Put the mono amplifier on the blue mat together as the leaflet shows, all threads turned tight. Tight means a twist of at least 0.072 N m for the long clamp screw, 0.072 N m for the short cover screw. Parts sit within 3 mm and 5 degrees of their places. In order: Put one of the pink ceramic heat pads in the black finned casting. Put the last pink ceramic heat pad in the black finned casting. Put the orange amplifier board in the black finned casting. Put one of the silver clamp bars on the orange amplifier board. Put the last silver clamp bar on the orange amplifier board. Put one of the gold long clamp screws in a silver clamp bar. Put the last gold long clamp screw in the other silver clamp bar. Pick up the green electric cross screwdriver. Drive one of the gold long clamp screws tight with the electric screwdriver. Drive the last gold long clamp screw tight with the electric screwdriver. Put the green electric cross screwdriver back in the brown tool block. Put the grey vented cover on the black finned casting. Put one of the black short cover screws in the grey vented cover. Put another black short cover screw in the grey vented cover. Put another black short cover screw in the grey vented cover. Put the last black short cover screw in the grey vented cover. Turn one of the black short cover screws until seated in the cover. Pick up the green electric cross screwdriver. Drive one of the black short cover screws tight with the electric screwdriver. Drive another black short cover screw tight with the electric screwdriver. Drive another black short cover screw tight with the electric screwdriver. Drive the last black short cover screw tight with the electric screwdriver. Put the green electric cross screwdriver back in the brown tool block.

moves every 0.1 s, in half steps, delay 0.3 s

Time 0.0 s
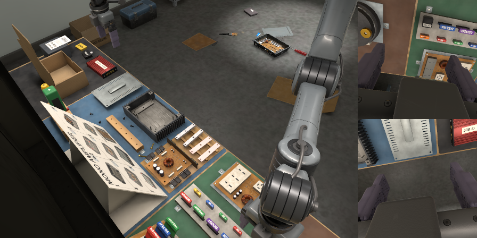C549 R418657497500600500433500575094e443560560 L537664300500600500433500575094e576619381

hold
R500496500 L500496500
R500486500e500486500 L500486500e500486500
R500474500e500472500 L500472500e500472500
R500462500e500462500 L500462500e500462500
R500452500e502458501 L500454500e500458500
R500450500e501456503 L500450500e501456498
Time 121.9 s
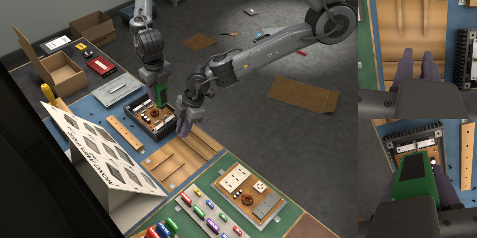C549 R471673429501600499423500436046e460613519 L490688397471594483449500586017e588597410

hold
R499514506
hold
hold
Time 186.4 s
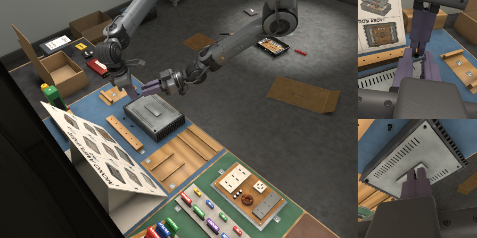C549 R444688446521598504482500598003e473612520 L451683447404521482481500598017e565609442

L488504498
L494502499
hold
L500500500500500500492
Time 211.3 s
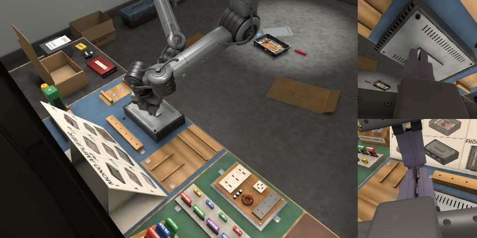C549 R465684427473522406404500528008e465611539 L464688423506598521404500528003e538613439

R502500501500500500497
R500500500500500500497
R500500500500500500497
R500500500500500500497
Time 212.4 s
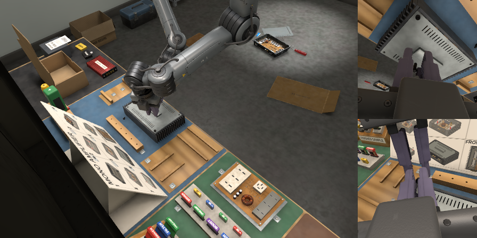C549 R465684427473522406404500528008e464612539 L464687422506598521404500528017e537613439

R446528527544504483500 L553504447473540519500
R443530528548504484500 L555510451472542521500e632476372
R441528527549504482500 L559512453474544522500e629454373
R440530528549504482500 L557512456474544522500e616436380
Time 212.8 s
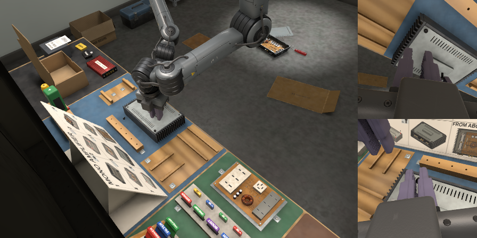C549 R459687434473543414405501530008e458609547 L470684413500600509411496546017e545613435

R437530531552504481500 L555512455474544522500e595424384
R437530534554506482500 L552510456474542522500e570424400
R440528533551506483500 L539506464481530517500e545442433
R448524531546504484500 L525502480488518509500
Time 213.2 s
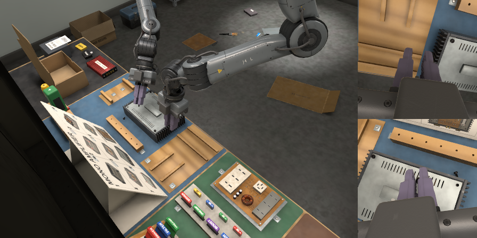C549 R446694441479575437406502534008e448607552 L482687403484598490432496573017e572604408

R462518522531502490500 L508500491494508506500
R482514511517502494500 L502500497499502502500
R495510504
hold
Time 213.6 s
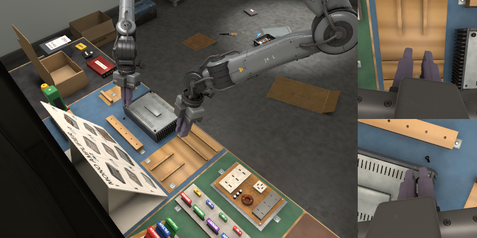C549 R433700447488594470407500537008e441608546 L490688397470594483449500586017e584591392

hold
hold
R501504498501500503500
R501506498502500505500
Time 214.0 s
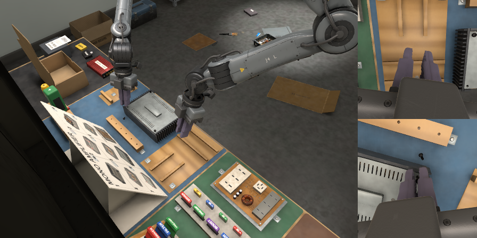C549 R432701448489596473408500538008e441608544 L490688397471594483449500586017e584591392

R503508499502500505500
R503508499502500505500
R501508498
R499510497
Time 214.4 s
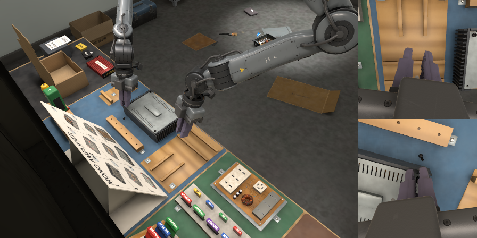C549 R432702448486595473408497538008e441609543 L490688397471594483449500586017e584591392

R500510500
R502512501
hold
hold
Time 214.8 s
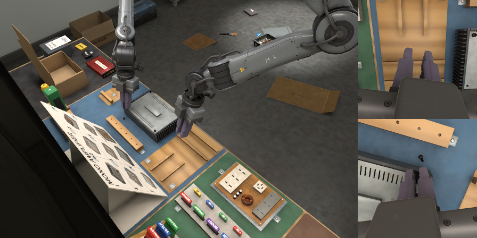C549 R432703447484595474408495538008e441609542 L490688397471594483449500586017e584591392

hold
R502504505
R503502506
R501502507
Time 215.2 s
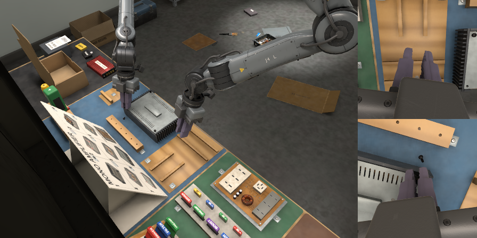C549 R432704447484595474408495538008e441609542 L490688397471594483449500586017e584591392

R496502502
R495500497
R498500496
R500500496
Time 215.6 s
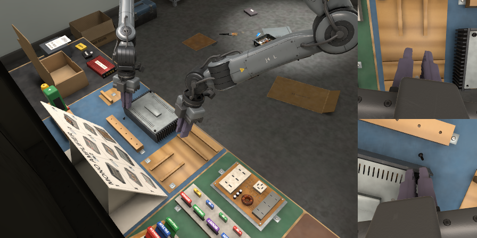C549 R432704448485595474408496538008e441609542 L490688397471594483449500586017e584591392

R501500494
R504500497
R504500500
R505502503
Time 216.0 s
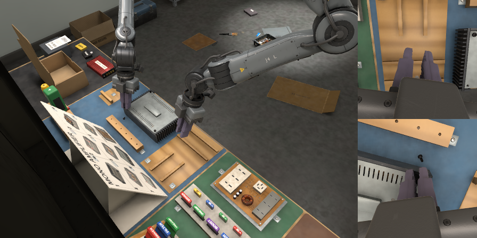C549 R432704447485595474408496538008e441609542 L490688397471594483449500586017e584591392

R502502504
R500500504
R499500506
R496500502
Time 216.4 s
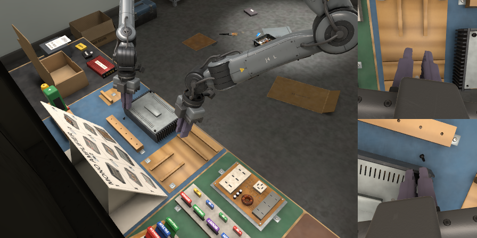C549 R433705447485595474408495538008e441609542 L490688397471594483449500586017e584591392

R496502500
R497502498
R499502497
hold
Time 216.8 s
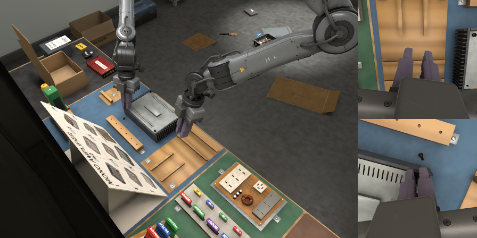C549 R432705448485595474408496538008e441609542 L490688397471594483449500586017e584591392

R501502498
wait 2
R501504498500500500509
hold
R501502498
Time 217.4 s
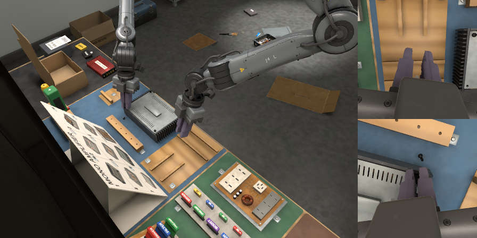C549 R432705448484595474408495538008e441609542 L490688397471594483449500586017e584591392

hold
hold
hold
hold
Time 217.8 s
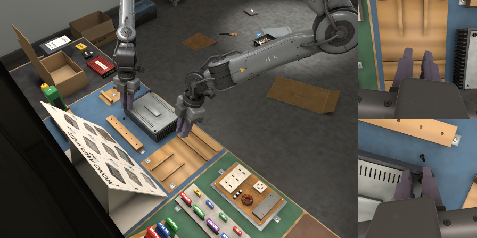C549 R433705447485595474408495538017e441609541 L490688397471594483449500586017e584591392

R500490500
R497478498501502498503
R486478488508512493503
R474486476517524487503
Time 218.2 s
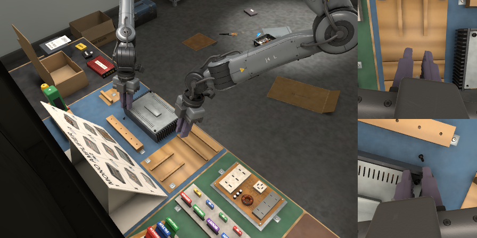C549 R432705448484595474408495538017e441609541 L490688397471594483449500586017e584591392

R465494464523532479503
R465506464527536476500
R475524472522528481500
R485540482514518487500
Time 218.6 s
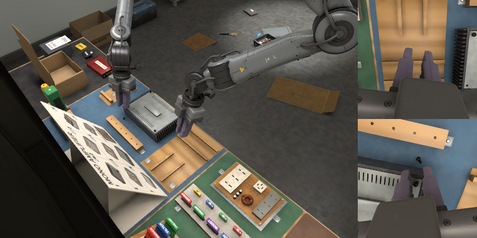C549 R429701445487597481412497547020e444611538 L490688397471594483449500586017e584591392

R492540493507510495500
R497528498
R499516502
hold
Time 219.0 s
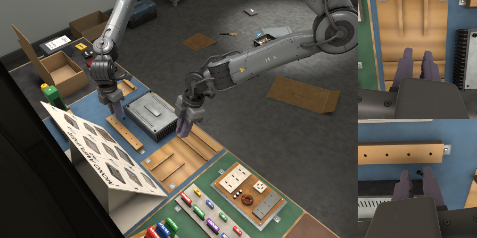C549 R423706439500600499423501564020e448613517 L490688397471594483449500586017e584591392

hold
hold
R507502508500498500500
R516506516500496500500
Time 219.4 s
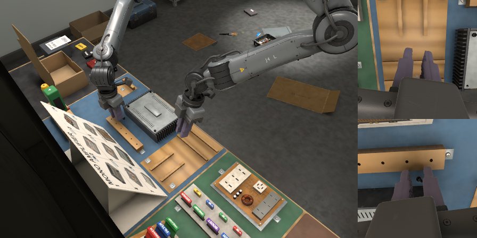C549 R423710439500600500424500565020e447612514 L490688397471594483449500586017e584591392

R520508521500496500500
R518506517
R509508508500498500500
R502512504
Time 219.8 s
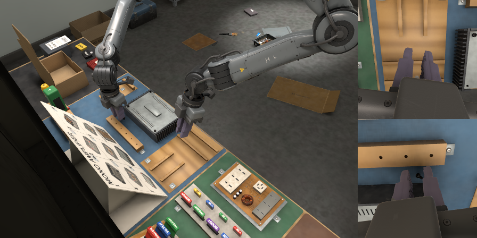C549 R425711441500600500423500564020e448613516 L490688397471594483449500586017e584591392

R500516500
R500522500
R500526500
R499524497
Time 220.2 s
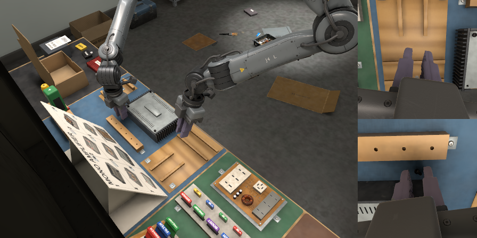C549 R427713443500600500422500563020e449613518 L490688397471594483449500586017e584591392

R501514498
hold
R499500502
R499500502500500500495
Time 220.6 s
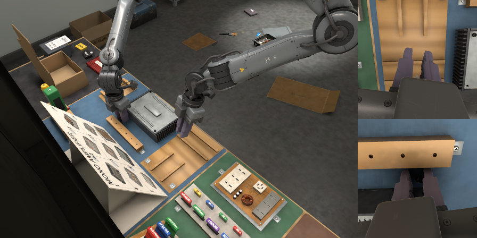C549 R427718443500600500422500563020e448612515 L490688397471594483449500586017e584591392

hold
hold
R500500500500500500495
hold
R500500500500500500497
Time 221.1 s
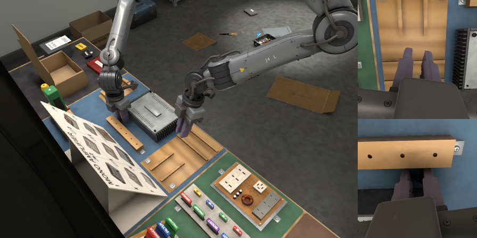C549 R427718443500600500422500563015e448612514 L490688397471594483449500586017e584591392

hold
hold
hold
R500500500500500500497
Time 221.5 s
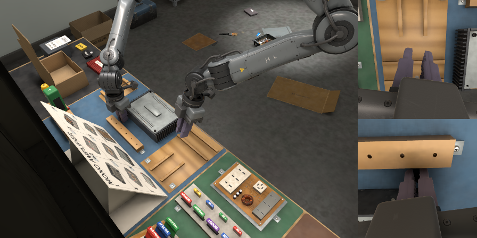C549 R427718443500600500422500563009e448612515 L490688397471594483449500586017e584591392

hold
hold
R500486500
R500470500
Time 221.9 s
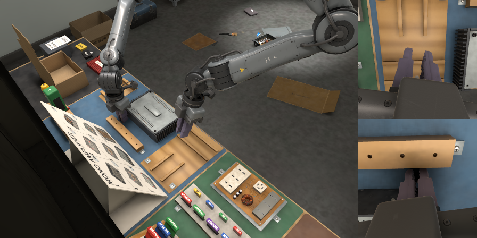C549 R427718443500600500422500563008e448612515 L490688397471594483449500586017e584591392

R499444502
R498424503500498500500
R496438511500480500500
R492464518500460500500
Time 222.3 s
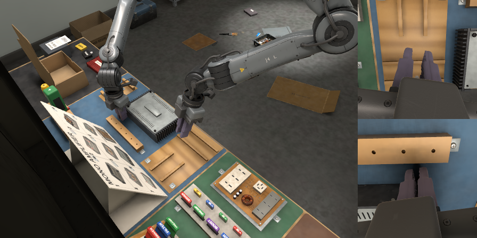C549 R427713443500600500422500563008e448613517 L490688397471594483449500586017e584591392

R489482519500448500500
R492492518500442500500
R495496518500440500500
R492498518500440500500
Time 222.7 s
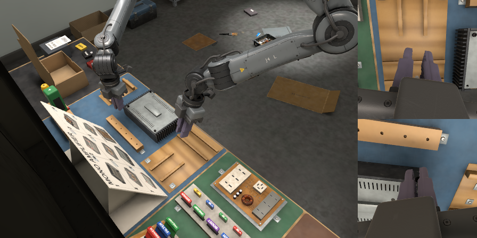C549 R425701446500600500409500541008e448613526 L490688397471594483449500586017e584591392

R489500519500440500500
R489502519500440500500
R493504517501440498500
R494506515503442499500
